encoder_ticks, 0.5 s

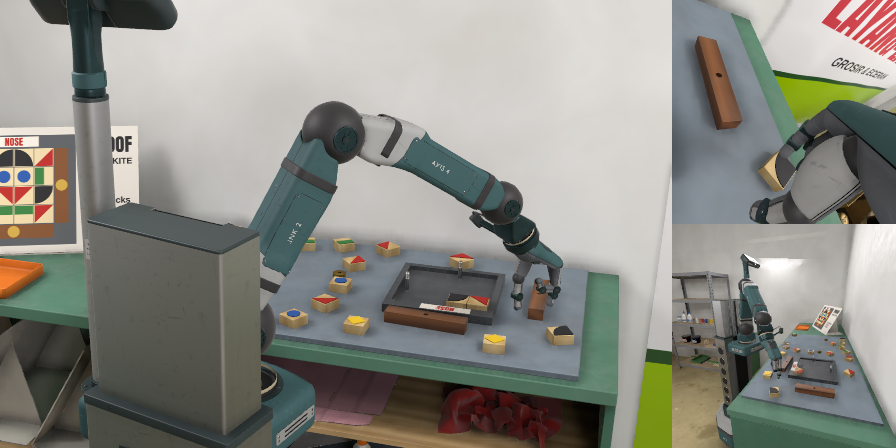R joints 35 21 100 24 3, 547 -325 90, -2 5 -100, 79 -62 -5, 35, tips 15 12 125, 15 81 126, 6 44 74. Torso joints 489. Base. Camera -1081 -833 821, 82 47 -33, 51 -86 2
2450,2291,3186,2324,2086,35,15,12,125,15,81,126,6,44,74,489,0,0,2048

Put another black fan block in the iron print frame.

2516,2305,3187,2268,2225,35,15,12,125,15,80,126,6,44,73,489,0,0,2048
